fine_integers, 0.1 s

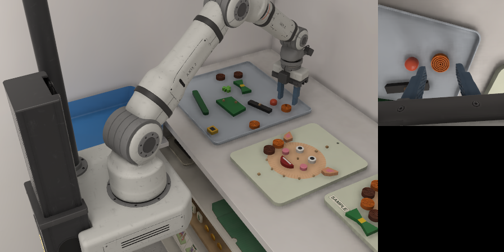R 675 200 892, 0 0 -100, 33 -94 0, 46. Base. Camera -240 -937 1808, 35 73 -58, 89 -45 -3
67507,19972,89181,-30928,-5278,-19,4635,0,0,0

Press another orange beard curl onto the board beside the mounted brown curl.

67490,20070,88251,-30923,-5288,-30,4635,-4,-1,-4
